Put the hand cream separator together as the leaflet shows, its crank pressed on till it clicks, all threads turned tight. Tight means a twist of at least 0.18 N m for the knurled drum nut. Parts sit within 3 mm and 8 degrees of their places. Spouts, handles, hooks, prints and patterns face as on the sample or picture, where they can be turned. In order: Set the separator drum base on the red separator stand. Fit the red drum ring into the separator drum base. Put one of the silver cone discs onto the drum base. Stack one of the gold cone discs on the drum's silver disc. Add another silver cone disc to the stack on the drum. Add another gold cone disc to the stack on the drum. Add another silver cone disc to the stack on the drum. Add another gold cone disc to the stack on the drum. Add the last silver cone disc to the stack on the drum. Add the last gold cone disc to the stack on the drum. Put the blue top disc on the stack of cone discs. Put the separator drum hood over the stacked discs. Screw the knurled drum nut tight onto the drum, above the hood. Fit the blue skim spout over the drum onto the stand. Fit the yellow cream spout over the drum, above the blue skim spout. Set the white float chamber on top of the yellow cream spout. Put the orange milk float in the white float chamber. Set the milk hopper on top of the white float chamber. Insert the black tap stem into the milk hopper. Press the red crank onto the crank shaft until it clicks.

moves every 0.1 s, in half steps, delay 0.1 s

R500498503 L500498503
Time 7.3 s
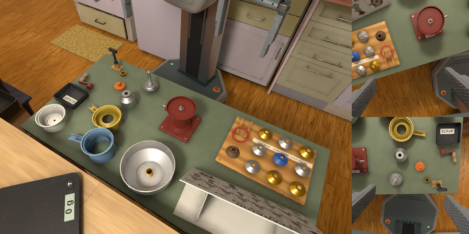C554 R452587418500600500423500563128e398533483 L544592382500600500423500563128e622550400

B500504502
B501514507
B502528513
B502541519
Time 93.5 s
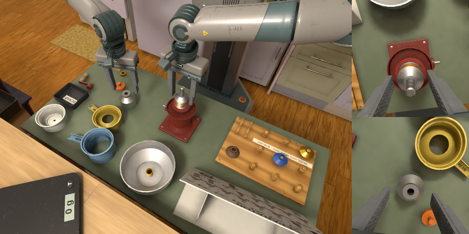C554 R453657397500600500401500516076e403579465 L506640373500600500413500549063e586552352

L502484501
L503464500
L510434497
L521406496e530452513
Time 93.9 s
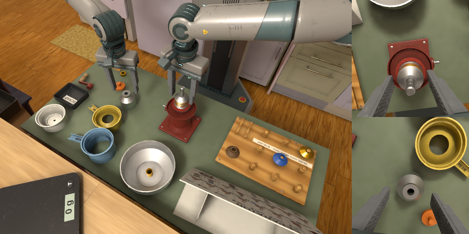C554 R453657397500600500401500516076e403579465 L506638373500600500413500549063e586551352

L546400489e556448512
L580412480e588458509
L610446473e614484501
L628484466e630508497
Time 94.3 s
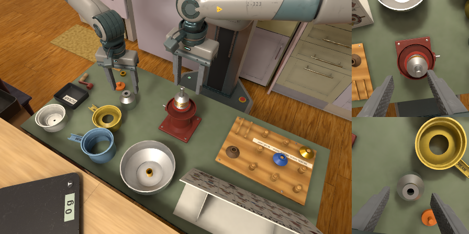C554 R453657397500600500401500516076e403578465 L512623371500600500413500549063e595543354

L633516462
L632538464
L631550465
L627558467
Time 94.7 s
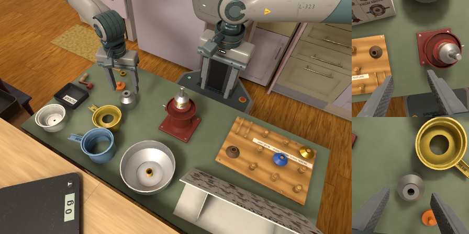C554 R453657397500600500401500516076e403579465 L533623365499600500413499549063e617546354

L624562468e619556514
L622566467e616554522
L621570468
L621570468
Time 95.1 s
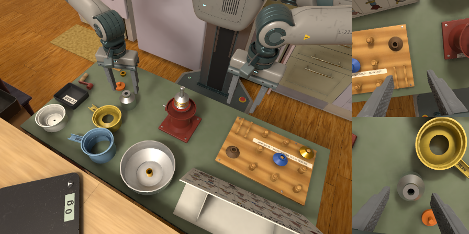C554 R453657397500600500401500516076e403578465 L551632360499600500413499549063e638555356

L620570470
L620570467
L620572467
L620570467e592550557
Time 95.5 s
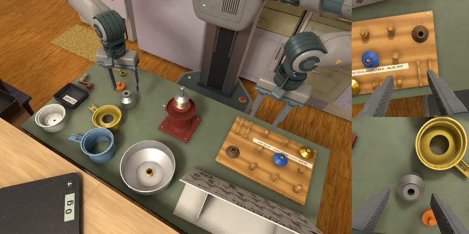C554 R453657397500600500401500516076e403579465 L574645354499600501413499549063e658566362

L621568468
L621564468
L624560468
L627556467
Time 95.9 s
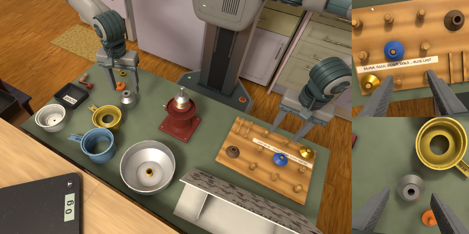C554 R453657397500600500401500516076e403579465 L593657348499600501413499549063e674575373

L618552469
L598550476
L566548482
L536550492
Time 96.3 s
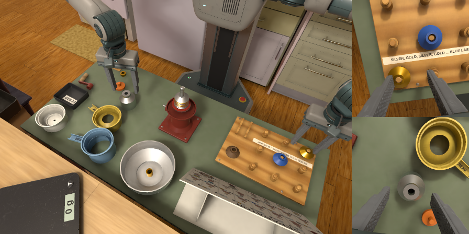C554 R453657397500600500401500516076e403579465 L613667343499600501413499549063e686582384

L514540495
L504526501
hold
hold
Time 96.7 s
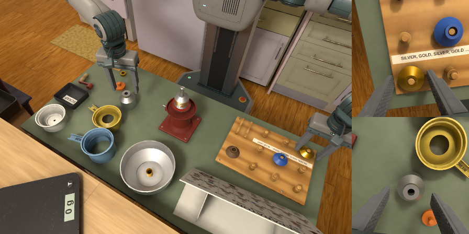C554 R453657397500600500401500516076e403579465 L618674341500600501413499549063e687584386

hold
hold
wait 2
L496496502
hold
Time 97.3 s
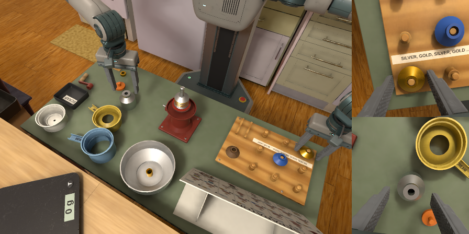C554 R453657397500600500401500516076e403579465 L618674341500600500413500549063e687584386

L496496502
L498496503
hold
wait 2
L499498502498500499481
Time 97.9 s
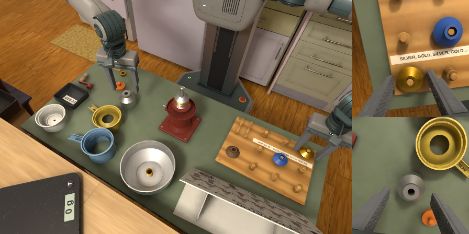C554 R453657397500600500401500516076e403579465 L617674341500600500413500549063e686584385

hold
hold
hold
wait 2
L500476503
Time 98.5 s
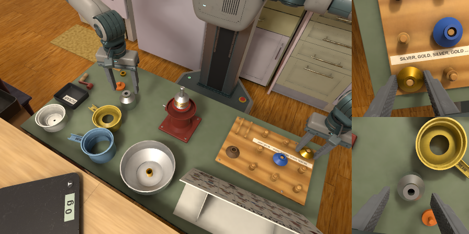C554 R453657397500600500401500516076e403579465 L617674341500600500413500549050e686584385

L498452503
L482420507
L463400512e487476488
L436394519e474466468
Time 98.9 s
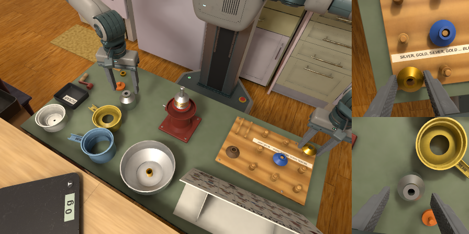C554 R453657397500600500401500516076e403579465 L616666342500600499413500549050e687583386

L416398525e454454451
L400408530
L390414533
L384422535
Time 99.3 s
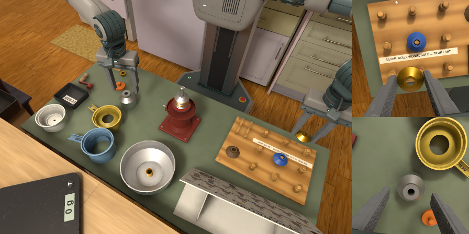C554 R453657397500600500401500516076e403579465 L602650345500600499413501549050e681577380

L380428537
L377436538e399434432
L376440539
L374444538
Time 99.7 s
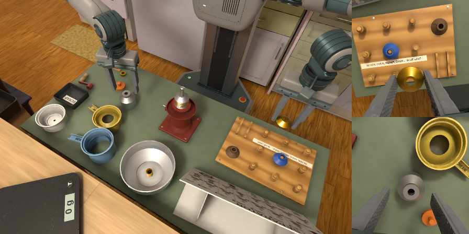C554 R453657397500600500401500516076e403579465 L585640350501600499413501549050e668567369

L371448539
L371452539e374442451
L368456539e370442457
L368460539e366446465
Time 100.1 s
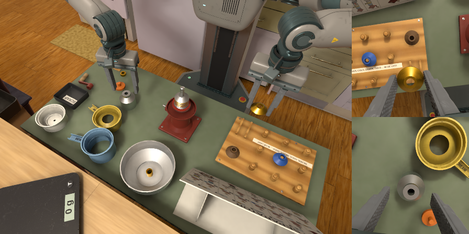C554 R453657397500600500401500516076e403579465 L562630357501600500413501549050e648557359

L367464541e362454471
L367468541e361460479
L367472541e359466485
L366478539e359470492
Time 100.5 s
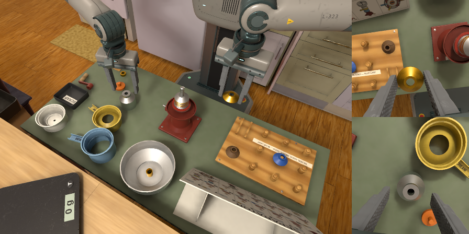C554 R453657397500600500401500516076e403579465 L540625363501600500413501549050e626548354

L367486541
L371494539
L381502536
L403506530
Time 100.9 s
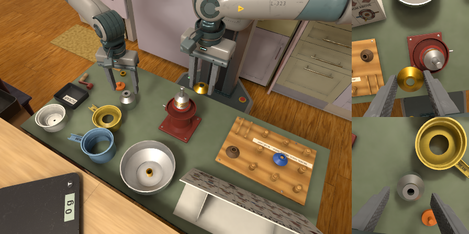C554 R453657397500600500401500516076e403579465 L518622369501600500413501549050e602543353

L428510523
L459508514
L482504507
hold
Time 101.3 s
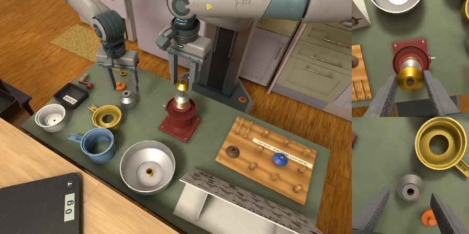C554 R453657397500600500401500516076e403579465 L506624373501600500413501549050e588544354

hold
hold
L502498501
hold
L504498501
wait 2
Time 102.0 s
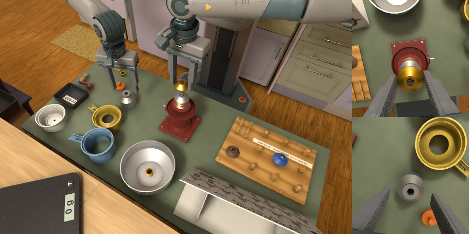C554 R453657397500600500401500516076e403579465 L505624373500600500413501549050e587544354

hold
hold
L502514501e496504499
L502528501
L502538501
